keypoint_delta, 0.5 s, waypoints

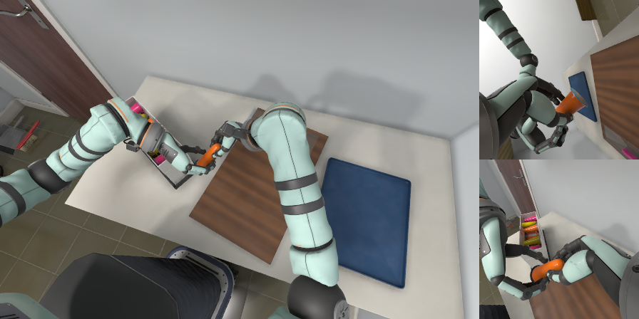R -80 458 240, -65 70 -31, -13 29 95, 17, tips 14 24 104, 18 55 106, 3 54 105. L -105 473 226, 64 68 36, -50 1 87, 27, tips 13 -19 105, 18 -58 105, 3 -60 105. Base. Camera 760, -4 91 42, 100 5 0

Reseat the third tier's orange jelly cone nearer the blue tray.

R500500500498504514502495487t500503500i500498500m500499500 L500499500510500483491501517t501488497i499508498m500504499 B500500500
